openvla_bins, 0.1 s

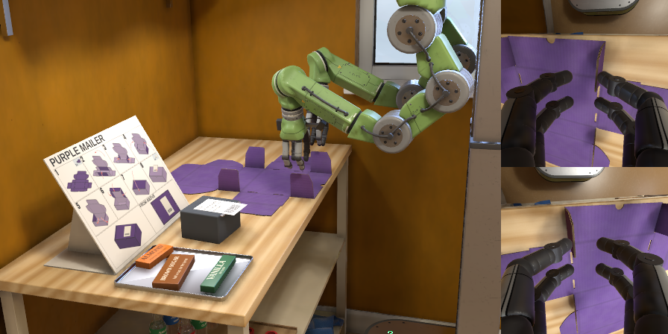R 209 -83 2010, -6 100 5, -34 2 -94, 28, tips 19 -22 147, 18 22 146, -18 22 147, -18 -22 146. L 136 -18 1815, 13 83 54, -32 55 -77, 28, tips 18 22 146, 18 -22 147, -18 -22 147, -18 21 146. Base. Camera 656, -4 -95 -31

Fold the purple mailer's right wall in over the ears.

126 124 145 129 128 128 58 128 128 128 128 128 128 128 128 128 128 128 128 115 134 117 128 128 128 56 128 128 128 128 128 128 128 128 128 128 128 128 128 128 128
